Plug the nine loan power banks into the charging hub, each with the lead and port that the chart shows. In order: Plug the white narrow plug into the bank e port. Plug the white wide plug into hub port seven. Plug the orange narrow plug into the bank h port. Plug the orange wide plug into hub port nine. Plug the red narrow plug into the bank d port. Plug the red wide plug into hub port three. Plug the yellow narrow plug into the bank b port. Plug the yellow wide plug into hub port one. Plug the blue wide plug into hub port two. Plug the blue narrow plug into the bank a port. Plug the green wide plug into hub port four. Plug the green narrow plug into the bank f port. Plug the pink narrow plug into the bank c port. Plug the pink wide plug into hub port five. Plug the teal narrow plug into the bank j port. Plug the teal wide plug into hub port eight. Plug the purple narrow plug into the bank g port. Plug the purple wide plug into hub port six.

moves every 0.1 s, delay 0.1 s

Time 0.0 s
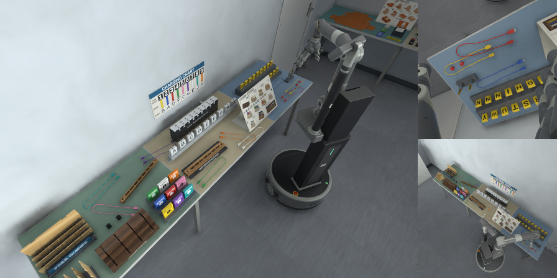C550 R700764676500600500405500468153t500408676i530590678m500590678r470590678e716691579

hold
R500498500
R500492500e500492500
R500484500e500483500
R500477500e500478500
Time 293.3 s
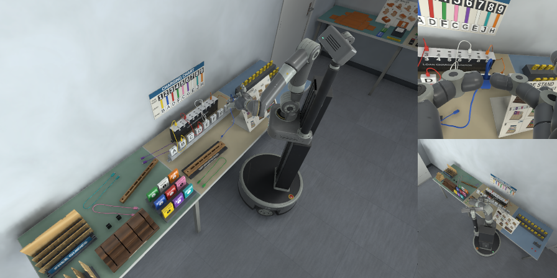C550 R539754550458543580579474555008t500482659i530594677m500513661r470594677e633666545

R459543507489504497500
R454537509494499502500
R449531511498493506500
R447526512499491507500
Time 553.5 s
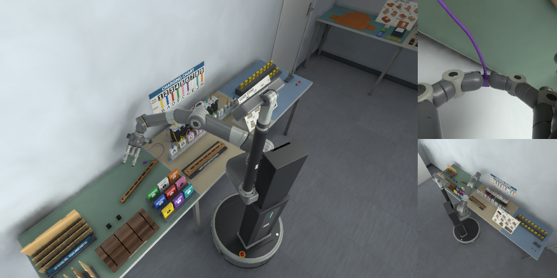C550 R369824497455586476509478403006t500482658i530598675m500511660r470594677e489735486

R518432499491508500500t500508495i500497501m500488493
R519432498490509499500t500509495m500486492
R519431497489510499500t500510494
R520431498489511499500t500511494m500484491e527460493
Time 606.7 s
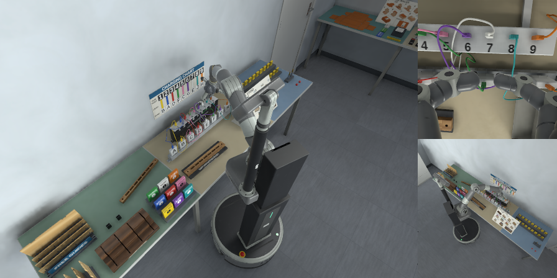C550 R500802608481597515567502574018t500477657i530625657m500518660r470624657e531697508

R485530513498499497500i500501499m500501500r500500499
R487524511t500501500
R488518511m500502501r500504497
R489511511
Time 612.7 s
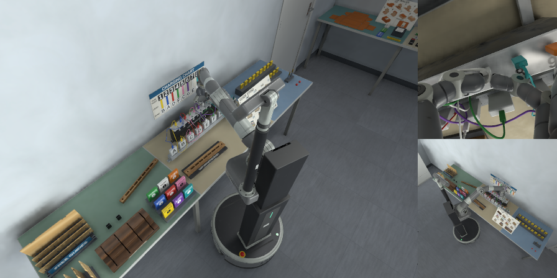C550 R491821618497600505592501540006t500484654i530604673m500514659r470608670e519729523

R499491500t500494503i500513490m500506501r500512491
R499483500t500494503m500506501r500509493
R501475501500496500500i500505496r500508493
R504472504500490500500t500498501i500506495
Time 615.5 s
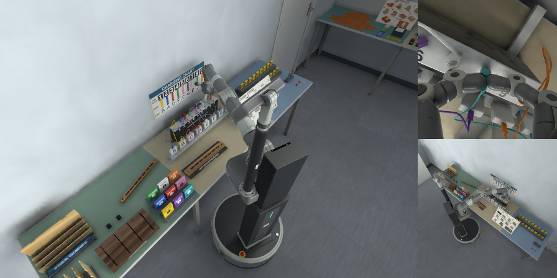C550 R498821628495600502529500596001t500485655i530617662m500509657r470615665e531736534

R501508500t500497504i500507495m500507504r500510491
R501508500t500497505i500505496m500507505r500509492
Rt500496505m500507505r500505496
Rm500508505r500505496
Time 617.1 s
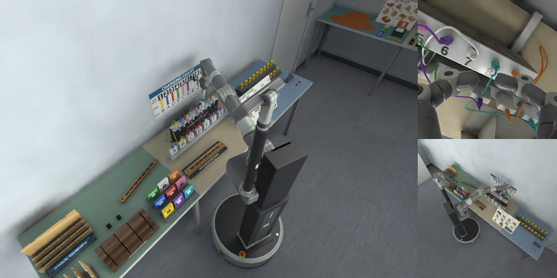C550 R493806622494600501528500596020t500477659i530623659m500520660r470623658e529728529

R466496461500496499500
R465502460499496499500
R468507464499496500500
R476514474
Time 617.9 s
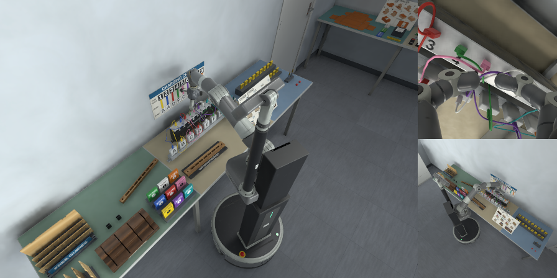C550 R473813599495600501520500598018t500478658i530623659m500520660r470623658e517715513

R500512500
R501506500
Rm500499500
hold
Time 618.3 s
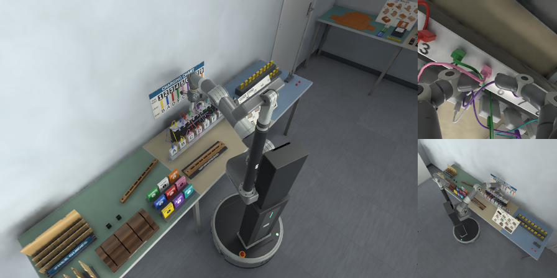C550 R472818599495600501520500598018t500478658i530623659m500520660r470623658e516717514

hold
R500501500t500505500i500502498m500495500
Rt500503499i500501499m500495498r500500499
R500503500t500503500i500502498m500497500r500501498
R500504501t500503498i500502498m500495498r500501499
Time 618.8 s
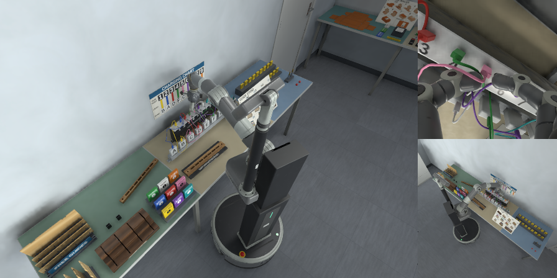C550 R472818599495600501520500598011t500481658i530622660m500515659r470622660e516717514

R501506501t500506496i500499501m500490495r500499500
R502507501t500500499i500503497m500499500r500505496
R502507500t500503499i500500499m500495498r500502498
R503507500t500499503i500504496m500506504r500505496
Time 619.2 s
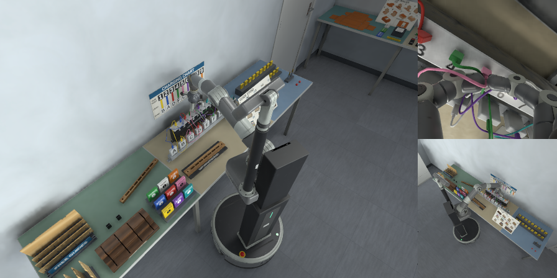C550 R473820599494600501520500598003t500484655i530621660m500510657r470619662e516718514

R503508501t500498504i500505496m500506504r500505496
R502508501t500497505i500505496m500507504
R502508501t500497505i500505496m500507504
Rm500507505r500502498
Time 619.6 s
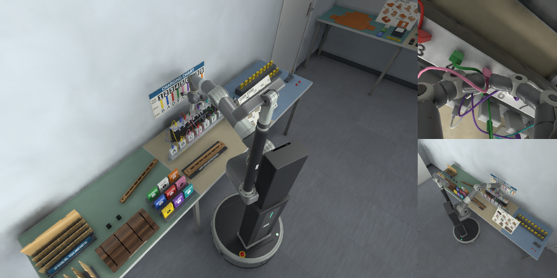C550 R473821599494600501520500598004t500485656i530624658m500512658r470623658e516719514

Rt500497505
Rt500496505m500507505
Rt500496505
Rm500507505
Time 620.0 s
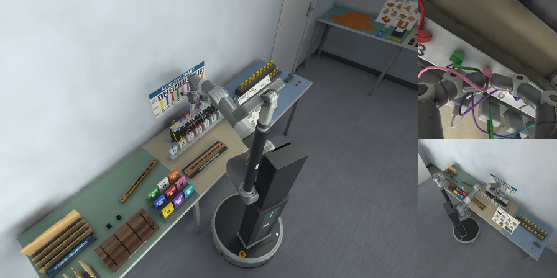C550 R473820599494600501520500598006t500485657i530625657m500514659r470625657e516718514

Rt500493505m500509505
R502506501t500483505m500519504
R500501500t500472504m500530502
R500495498t500465506m500531502
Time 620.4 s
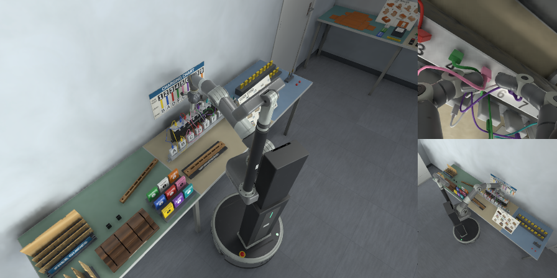C550 R473820600494600501520500598022t500480657i530625657m500525663r470625657e516718514

R501488498t500469503m500524500
R506479498t500487501
R511474498t500504499m500505500
R514468497501501501500t500512498m500499500
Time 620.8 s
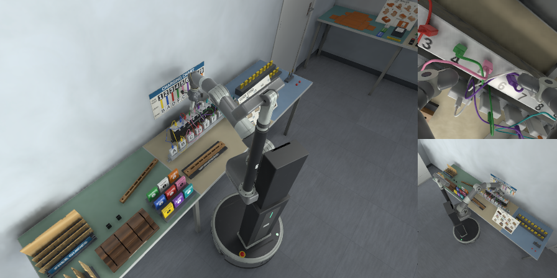C550 R475814599494600501520500598080t500449663i530625657m500552663r470625657e517715513

R517465495501503503500m500489500
R520462492503507506500m500486499e516464479
R525461491504510509500m500487499
R528461488506513511500t500502499
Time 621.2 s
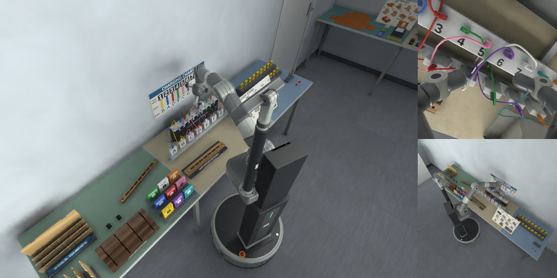C550 R482798596488599506527498596059t500460661i530625657m500542663r470625657e523702506

R531463487507515512500m500496500
R532465485507515513500
R532466485507514514500
R533467485506514513500
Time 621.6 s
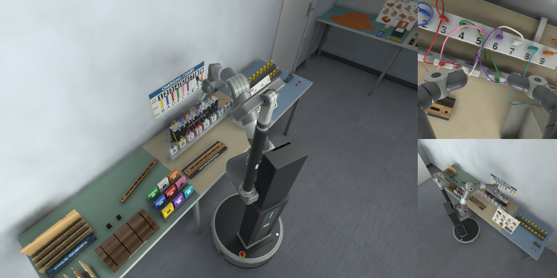C550 R495782590471594521548495587052t500462660i530625657m500537663r470625657e538682490

R533467485506514512500
R530470486506512511500
R528473487505511510500
R523477490503509508500
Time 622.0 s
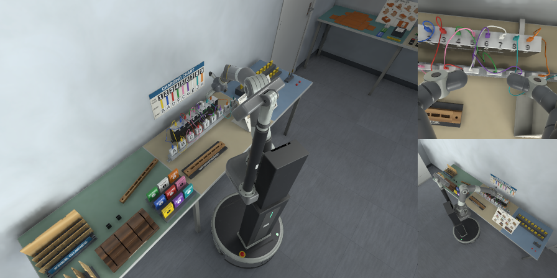C550 R509768584460584537565498576052t500461660i530625657m500536663r470625657e557670474

R517482492502506505500
R510490496501503503500
hold
R500500501
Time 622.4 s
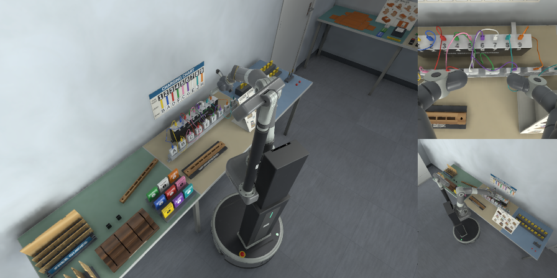C550 R516761581457580543571501570052t500461660i530625657m500536663r470625657e568667464

R499500500500500499500
hold
hold
hold
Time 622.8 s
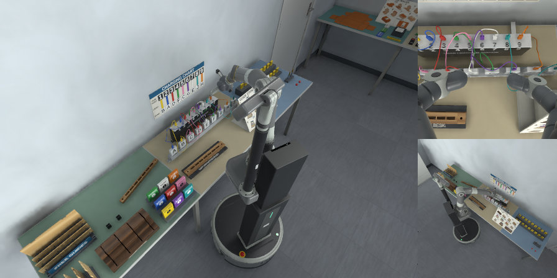C550 R515761581458580543571500570052t500461660i530625657m500536663r470625657e568667464

hold
hold
hold
hold
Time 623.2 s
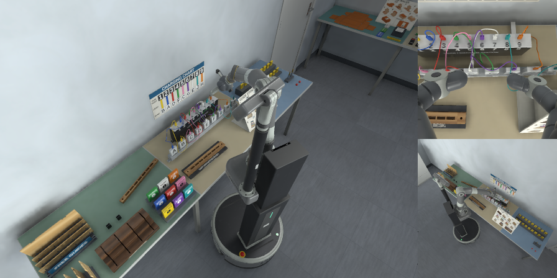C550 R515761581458580543571500570052t500461660i530625657m500536663r470625657e568667464

hold
hold
hold
hold
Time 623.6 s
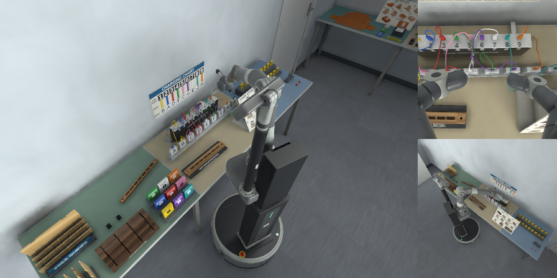C550 R515761581458580543571500570052t500461660i530625657m500536663r470625657e568667464

done
